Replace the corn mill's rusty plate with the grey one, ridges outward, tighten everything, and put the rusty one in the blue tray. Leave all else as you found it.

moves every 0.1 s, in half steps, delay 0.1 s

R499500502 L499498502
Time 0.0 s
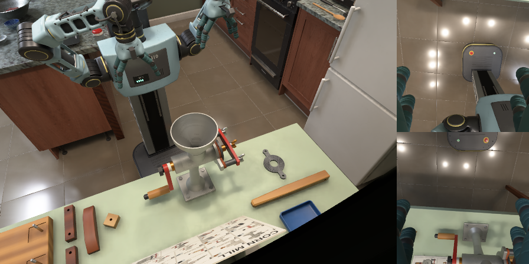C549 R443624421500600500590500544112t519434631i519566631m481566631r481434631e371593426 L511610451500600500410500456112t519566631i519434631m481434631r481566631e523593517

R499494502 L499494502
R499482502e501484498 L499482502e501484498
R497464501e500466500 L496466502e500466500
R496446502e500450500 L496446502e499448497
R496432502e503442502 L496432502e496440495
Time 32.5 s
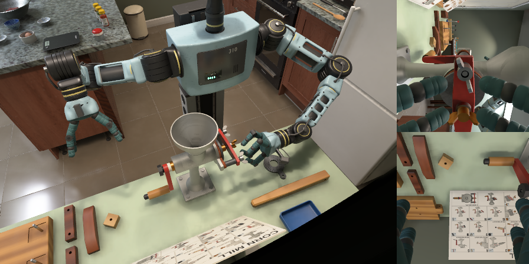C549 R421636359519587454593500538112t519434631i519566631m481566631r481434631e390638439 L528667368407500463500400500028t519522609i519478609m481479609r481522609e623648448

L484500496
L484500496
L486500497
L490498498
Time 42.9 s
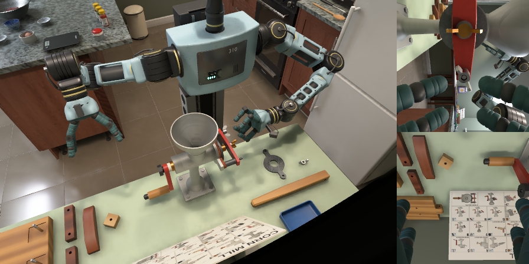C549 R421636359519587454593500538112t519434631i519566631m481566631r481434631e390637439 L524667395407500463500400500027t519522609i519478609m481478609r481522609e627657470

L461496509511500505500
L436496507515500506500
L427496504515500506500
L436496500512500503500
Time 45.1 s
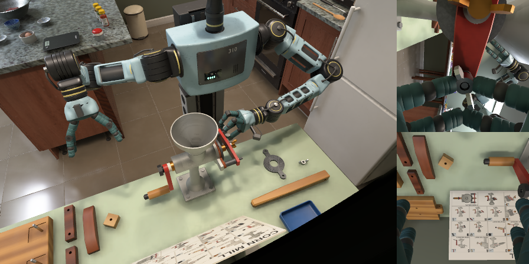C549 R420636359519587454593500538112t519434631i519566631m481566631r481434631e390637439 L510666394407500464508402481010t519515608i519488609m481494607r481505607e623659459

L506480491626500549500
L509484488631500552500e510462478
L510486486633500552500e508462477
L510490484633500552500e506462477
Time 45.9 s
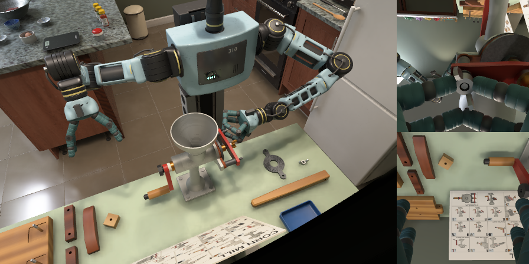C549 R420636359519587454593500538112t519434631i519566631m481566631r481434631e390637439 L512662390407500463537513408010t519515608i519488609m481494607r481505607e626648453

L513504497552500522500e505482497
Le504490501
L507500504505500503500
hold
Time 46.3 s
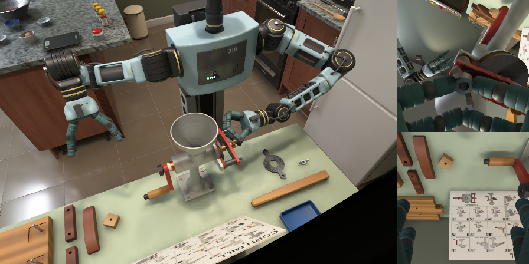C549 R420636359519587454593500538112t519434631i519566631m481566631r481434631e390638439 L514662389407500463533546417010t519514608i519488609m481494607r481505607e626644451

L503500503
Lt500495497i500510492
hold
L503500503
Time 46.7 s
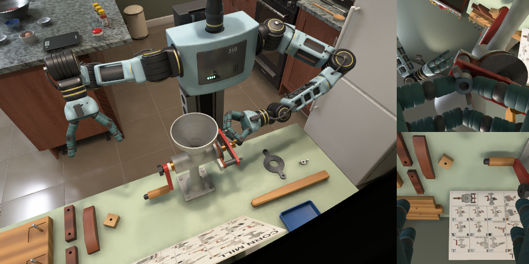C549 R420636359519587454593500538112t519434631i519566631m481566631r481434631e390637439 L514662389407500463533546417010t519514608i519488609m481494607r481505607e626644451

L511500507
L522500510499500498500
L547504518502500492500
L572508525504500484500
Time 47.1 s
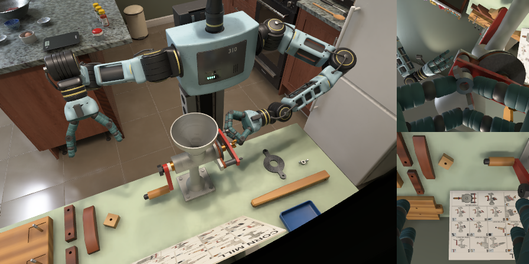C549 R420636359519587454593500538112t519434631i519566631m481566631r481434631e390637439 L516663389407500463533546418010t519514608i519488609m481494607r481505607e627643452

L601516532510502468500
L623522535516502454500
L638528533517504440500
L643532530516504430500e497340567
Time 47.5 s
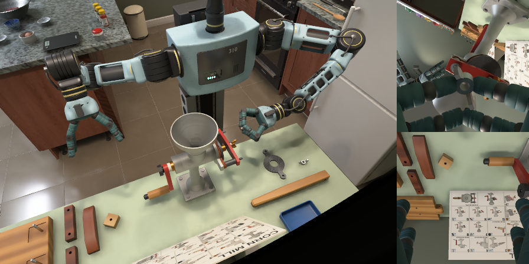C549 R421636359519587454593500538112t519434631i519566631m481566631r481434631e390637439 L531666394409518464540544420010t519515608i519488608m481494607r481505607e632629460

L636534526501514422500e491376562
L627538522487524414500e492422556
L615542517474540409500e494458538
L608546513466552407500e498482522
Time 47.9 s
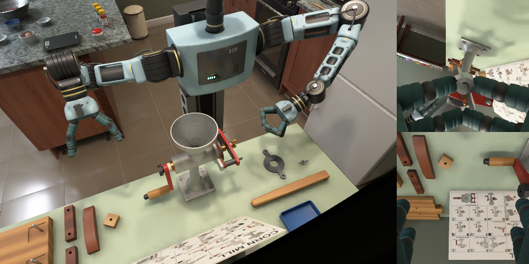C549 R421636359519587454593500538112t519434631i519566631m481566631r481434631e390638439 L551672398420551470548526416010t519515608i519488608m481494607r481505607e632609471

L603546510464562408500e500496508
L601546509465570409500e502510499
L601546509471576412500e503520488
L601546509479582414500e505528481
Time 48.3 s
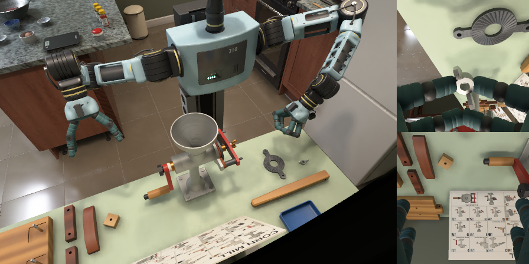C549 R421636359519587454593500538112t519434631i519566631m481566631r481434631e390637439 L565679400439576478527494404010t519515608i519488608m481494607r481505607e633608474

L601546509486586418500e503530472
L597546508493590422500e501528463
L591552509499586430500e497524456
L580558508506580437500e494514451
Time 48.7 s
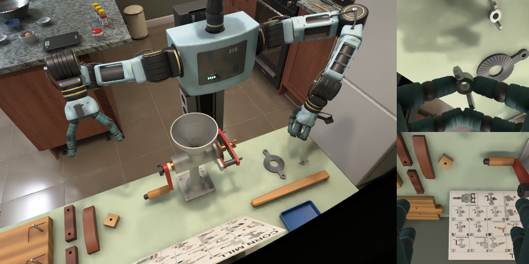C549 R421636359519587454593500538112t519434631i519566631m481566631r481434631e390638439 L583688402474596492472484405010t519515608i519488608m481494607r481505607e633612471

L562574508506562452500e493518453
L542588506506544467500e495534455
L524596504
L512592503501512490500
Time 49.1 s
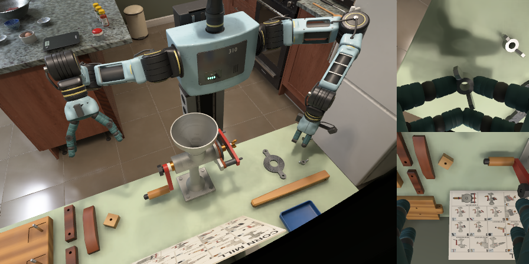C549 R421636359519587454593500538112t519434631i519566631m481566631r481434631e390638439 L593697403495600499442497418010t519515608i519488608m481494607r481505607e633616464

L505572503
L501548502t500496497i500507495m500505496r500495496
L500526502t500499500i500502499m500502499r500498499
Lt500501500i500499500m500499500r500501500
